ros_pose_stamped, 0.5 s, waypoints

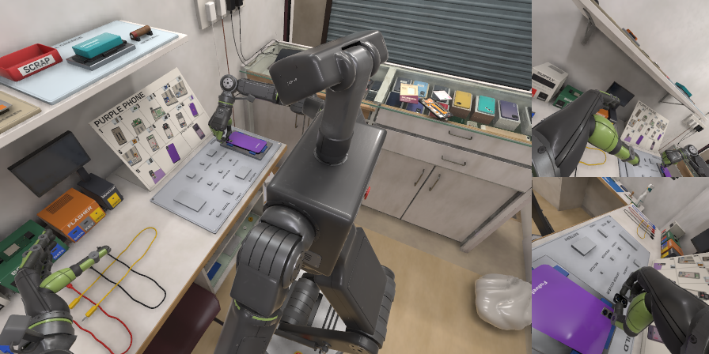R 508 -255 42, -1 2 -100, -7 100 2, 6, tips 18 31 106, 18 61 108, 7 44 66, -10 42 59, -21 40 53. L 386 375 309, 29 -94 -17, -95 -28 -11, 96, tips 15 12 123, 21 -106 124, 4 -106 125, -13 -107 122, -28 -104 102. Base. Camera -57 413 773, 33 -58 -75, -88 -48 -1
right_pose: {position: {x: 0.5079, y: -0.2548, z: 0.0425}, orientation: {x: 0.037, y: -0.999, z: -0.011, w: 0.002}}
right_gripper: {position: 0.0063}
right_thumb: {thumb_x: 0.0176, thumb_y: 0.0311, thumb_z: 0.1059}
right_index: {index_x: 0.0179, index_y: 0.0612, index_z: 0.1076}
right_middle: {middle_x: 0.0066, middle_y: 0.0437, middle_z: 0.0662}
right_ring: {ring_x: -0.0097, ring_y: 0.0416, ring_z: 0.0587}
right_little: {little_x: -0.0215, little_y: 0.0404, little_z: 0.0534}
left_pose: {position: {x: 0.3856, y: 0.3748, z: 0.3092}, orientation: {x: 0.592, y: -0.487, z: 0.538, w: 0.351}}
left_gripper: {position: 0.0960}
left_thumb: {thumb_x: 0.0150, thumb_y: 0.0120, thumb_z: 0.1231}
left_index: {index_x: 0.0211, index_y: -0.1057, index_z: 0.1242}
left_middle: {middle_x: 0.0040, middle_y: -0.1062, middle_z: 0.1253}
left_ring: {ring_x: -0.0126, ring_y: -0.1069, ring_z: 0.1215}
left_little: {little_x: -0.0282, little_y: -0.1044, little_z: 0.1022}
base: {forward: 0.0000, left: 0.0000, turn_left: 0.000}

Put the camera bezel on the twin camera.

right_pose: {position: {x: 0.5085, y: -0.2794, z: 0.0392}, orientation: {x: 0.024, y: -1.000, z: -0.011, w: 0.003}}
right_gripper: {position: 0.0035}
right_thumb: {thumb_x: 0.0172, thumb_y: 0.0324, thumb_z: 0.1048}
right_index: {index_x: 0.0181, index_y: 0.0580, index_z: 0.1063}
right_middle: {middle_x: 0.0066, middle_y: 0.0437, middle_z: 0.0661}
right_ring: {ring_x: -0.0097, ring_y: 0.0413, ring_z: 0.0590}
right_little: {little_x: -0.0212, little_y: 0.0405, little_z: 0.0533}
left_pose: {position: {x: 0.3856, y: 0.3746, z: 0.3090}, orientation: {x: 0.592, y: -0.487, z: 0.538, w: 0.351}}
left_thumb: {thumb_x: 0.0150, thumb_y: 0.0119, thumb_z: 0.1231}
